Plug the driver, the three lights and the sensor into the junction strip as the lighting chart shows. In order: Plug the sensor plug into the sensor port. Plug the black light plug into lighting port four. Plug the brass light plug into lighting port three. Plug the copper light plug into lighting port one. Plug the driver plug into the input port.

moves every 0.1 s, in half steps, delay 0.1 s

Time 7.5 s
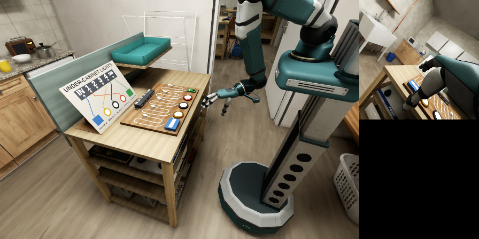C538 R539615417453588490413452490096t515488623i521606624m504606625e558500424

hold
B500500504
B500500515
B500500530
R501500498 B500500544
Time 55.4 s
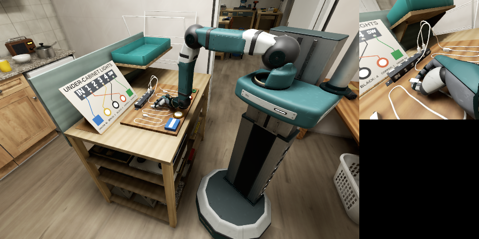C538 R455652482414550490489500599002t516535623i516560624m506544564e516541450

Ri501492497
Rt499502499i500498499m500501499
R500490500
R499474502501500498500t499502500
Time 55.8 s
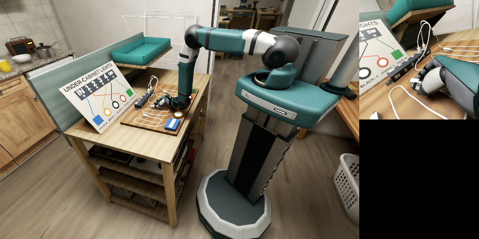C538 R455652482414550490489500599002t516535623i516560624m506545563e516541450

R496456507505496494500i501497500
R495446511513492486500m500499501
R493448514520488478500t501504499
R490458515521486475500i500495499
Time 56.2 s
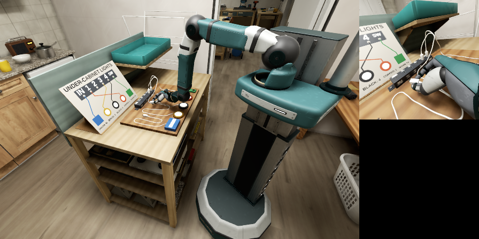C538 R454643484418557491485494599003t515535623i516560625m506545563e517533450

R490466515524484474500t501504499
R490472515524484474500
R490476515522482473500t501505499
R488478514522482473500
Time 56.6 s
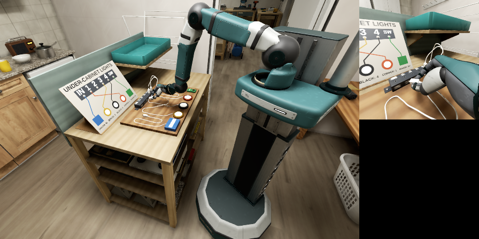C538 R453637487432573493472482594002t516535623i516559625m506544563e520522450

R491482513521482475500
R491484513521482475500t500505499i501494498
R491486513521480475500
R489486513521480475500
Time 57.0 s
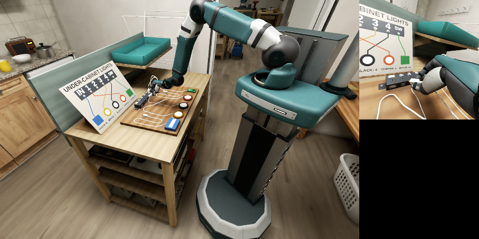C538 R452634490448585498455474586002t516535624i516559625m506544563e521517449

R489488513521478475500
R489488513521478475500
R489490513521478475500
R489492513519478476500
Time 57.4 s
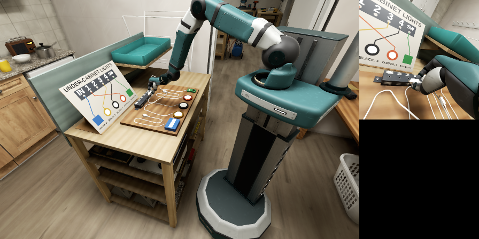C538 R450631493464593505437472573002t516535624i516559625m506544563e522513448

R489492513519478476500
R489494513519476476500
R489494513520476477500
R489496513520476477500
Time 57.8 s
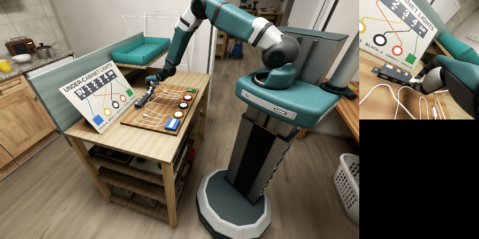C538 R448630496480597514422476557002t516535624i516559625m506544563e523512448

R489498513518476477500
R488498512518476477500
R488500512518474477500
R489500513518474477500
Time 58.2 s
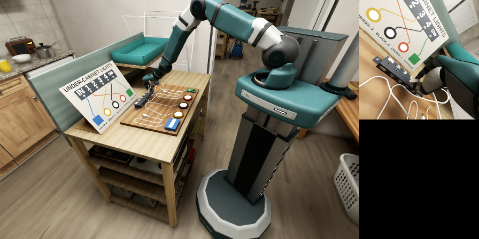C538 R447630500493597525409483539002t516535624i516559625m506544563e522513448

R489502513518474477500
R488504512518472477500
R487506514517472479500
R487508514517472479500
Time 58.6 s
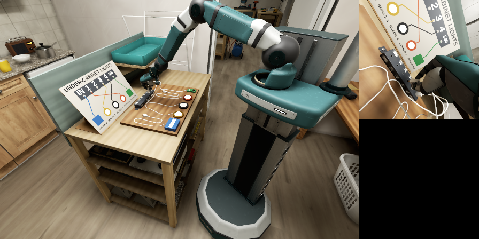C538 R445631503503593536402496518002t516535624i516559625m506544563e521516448

R484514514517472479500t501506498
R480518517516472481500t501508498i501493498
R480524517512480486500t501509497i501491497m500501500
R480526514506490492500t501511497i501489497
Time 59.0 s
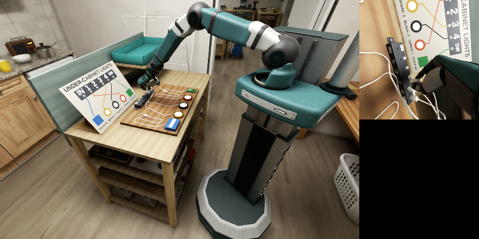C538 R441634507507587548400509498001t516535624i516559625m506544563e519522449

R487520509i502489496
R494510504502498501500t501505498i501494498m500500499
hold
R501498498500500500500t501505499
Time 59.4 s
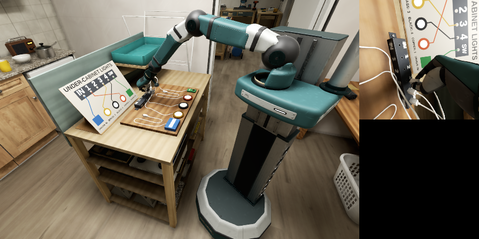C538 R439637509508586550401511496001t516536624i516559625m506545563e518528449

Ri501495499m500500501
R500500500
hold
Rt500506498i501493498
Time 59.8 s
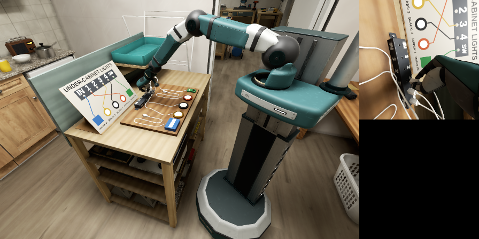C538 R439637508508586550401511496002t516535624i516560625m507545563e518528449

R500502500499502502500
R500506500499504506500
R500508500
R500508500
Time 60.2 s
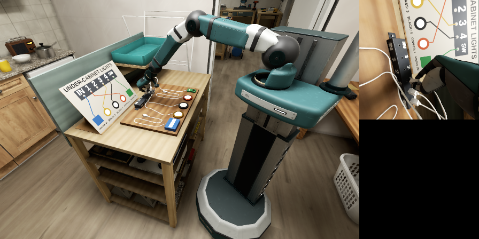C538 R439638508507587549400509497001t516536624i516559625m507545563e518529449

R500508500
R502510501
R503510499
R503510499t501507498i501492497
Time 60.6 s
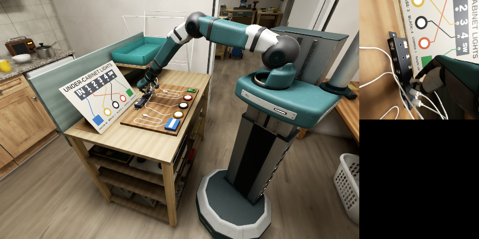C538 R439639509506587550400509498001t516536624i516559625m507545563e517530450

Rt501508498i501490497
Rt502510497i502489496
Rt502512496i502488496m500500499
Rt502514495i502486495
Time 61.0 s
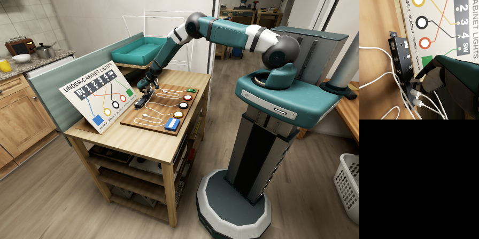C538 R439640509506587550400508497001t516536624i516559625m507545563e517530450

Rt502516494i502484494
R502506501t503521492i504479491
R502508501499500497500t503522492i504478491
R504510500
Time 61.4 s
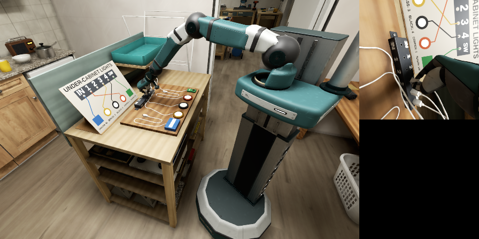C538 R439640509506587550400509497000t516537624i517559625m507545562e517530450

R505514498
R506516501
R506520501
R509522500
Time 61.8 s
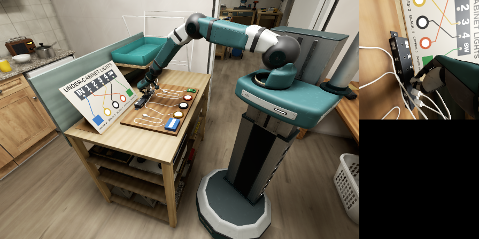C538 R439640509506587550400509497000t515538624i518559625m507545562e517531450

R509524500t505520492i502477490
R509524500
R508522502
hold
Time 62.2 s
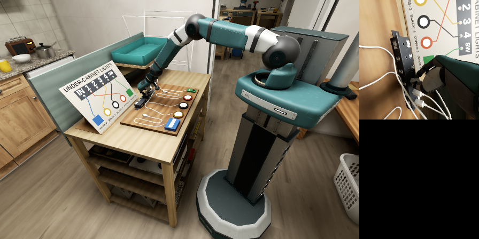C538 R439642509506587550400508497000t516538624i521559625m507545562e517532450

R507520499497500496500
hold
Rt505520491i499477489
hold
R505512503
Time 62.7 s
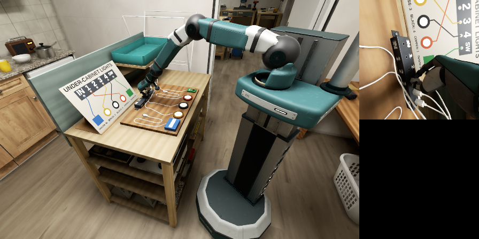C538 R439642509506587549400509498000t516537624i520559625m507545562e517532450

R502500505t508521492i502478491
R502496505
R502494505
R503494504
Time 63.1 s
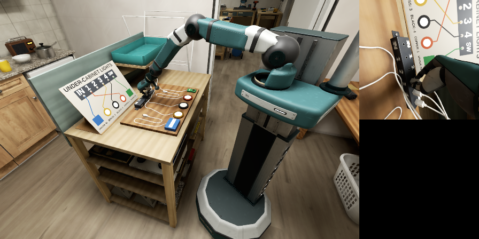C538 R439642508507587549401510497000t517536624i516558625m507545562e517532450

hold
hold
Rt502520492i504477490
hold
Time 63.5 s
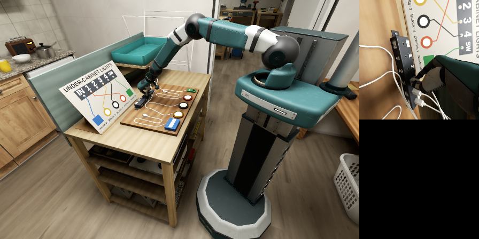C538 R439641509508587549401510497000t520537624i516559625m507545562e517531450

R500500500501494494500
R499504497501486485500
R502510496501488485500t500520492
R504514497t500519493i504479491
